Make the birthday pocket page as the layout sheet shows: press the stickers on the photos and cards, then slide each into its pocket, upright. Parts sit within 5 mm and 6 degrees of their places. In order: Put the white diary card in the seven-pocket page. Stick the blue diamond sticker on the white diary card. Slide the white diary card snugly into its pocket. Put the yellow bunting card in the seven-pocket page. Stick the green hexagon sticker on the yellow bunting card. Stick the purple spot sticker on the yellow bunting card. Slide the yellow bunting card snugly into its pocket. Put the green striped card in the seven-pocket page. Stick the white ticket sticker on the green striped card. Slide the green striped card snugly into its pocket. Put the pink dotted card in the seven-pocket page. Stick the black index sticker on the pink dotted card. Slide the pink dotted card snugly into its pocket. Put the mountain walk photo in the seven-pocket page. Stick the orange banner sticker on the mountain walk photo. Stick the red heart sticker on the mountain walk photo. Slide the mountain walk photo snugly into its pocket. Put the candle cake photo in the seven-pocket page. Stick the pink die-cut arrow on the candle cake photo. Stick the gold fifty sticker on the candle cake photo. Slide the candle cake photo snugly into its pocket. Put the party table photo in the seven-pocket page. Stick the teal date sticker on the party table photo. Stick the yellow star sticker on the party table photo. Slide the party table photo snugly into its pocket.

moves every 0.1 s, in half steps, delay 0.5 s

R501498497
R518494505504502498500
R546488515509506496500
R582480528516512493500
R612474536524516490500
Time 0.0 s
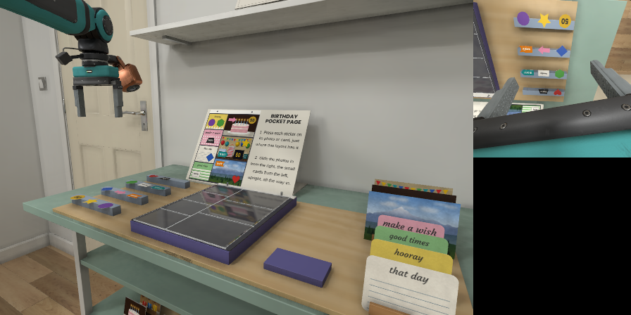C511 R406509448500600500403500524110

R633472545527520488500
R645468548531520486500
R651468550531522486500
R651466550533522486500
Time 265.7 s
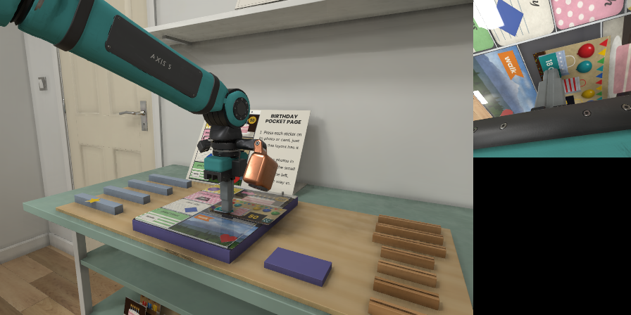C511 R496561411500600500552500586000

R470498515
R479504511
R489508505
R496510500
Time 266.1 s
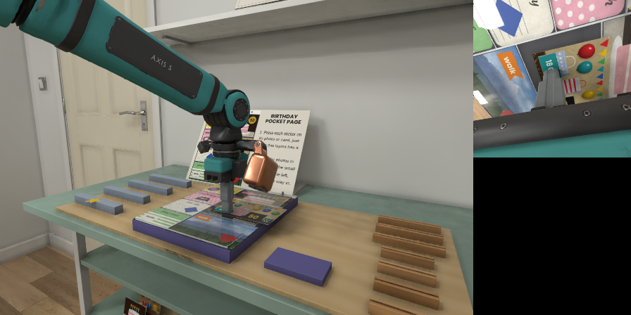C511 R496562411500600500552500586000

hold
hold
hold
R481484502
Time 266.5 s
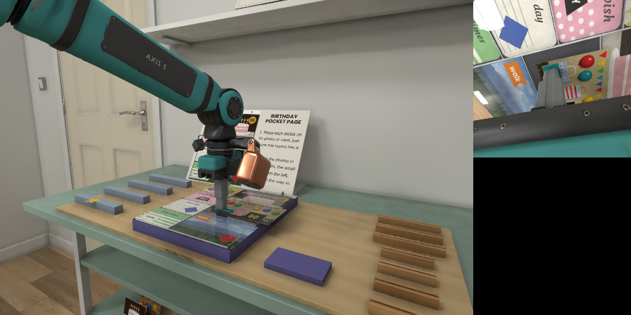C511 R492561413501600500552500586000

R460466509
R421462519
R388468527500500500540
R364484533500498500540
R354494535500498500540
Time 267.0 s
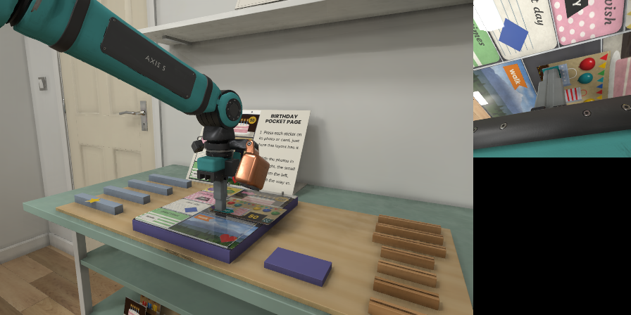C511 R492562413501600500552499586000

R349496535501498502538
R348498536
R348498536
R348498536
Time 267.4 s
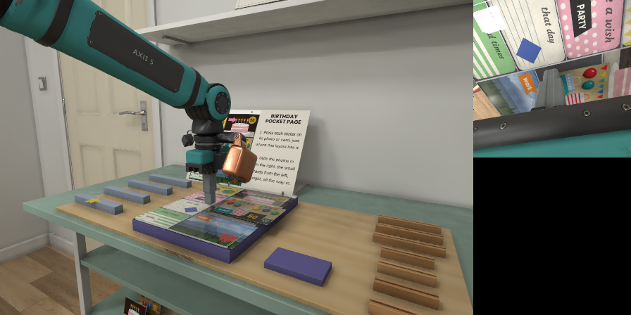C511 R483558416501600500552500586001

R348498538
R348498538
R348498538
R348498536
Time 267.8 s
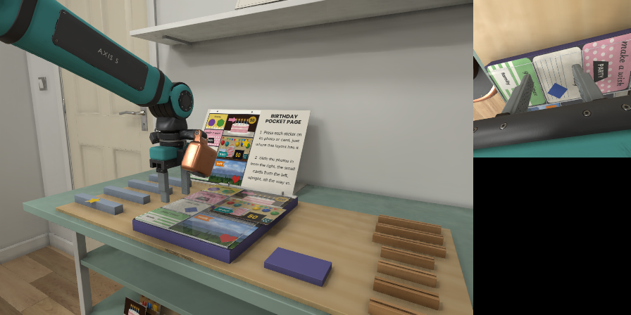C511 R461557421501600500551500586061

R352498536
R362502534
R393512525
R427524517
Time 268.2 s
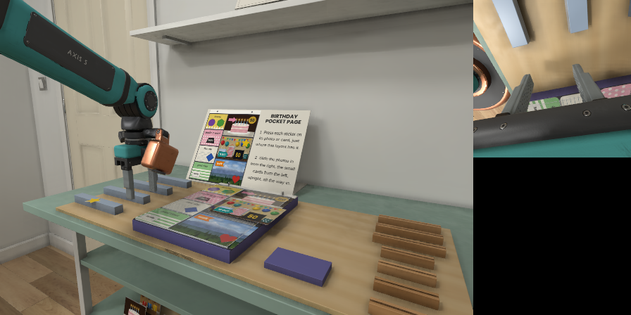C511 R438557427501600500551500586061

R460522509
hold
hold
hold
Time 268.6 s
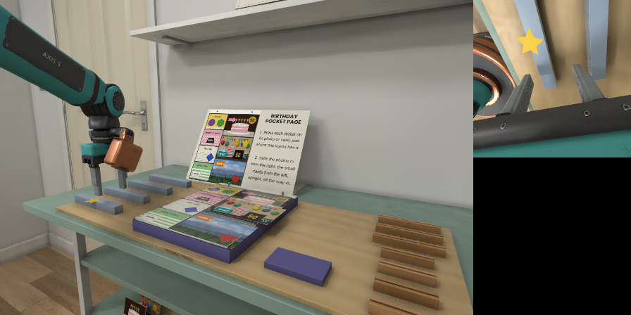C511 R415557432501600500551500586061

R499498498500498500500
hold
hold
R501506497500500500496
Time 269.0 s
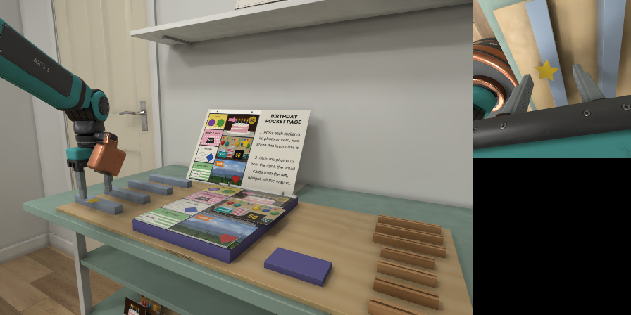C511 R406561435500600500551500586061

R500516496
R500522496
R500522496
hold
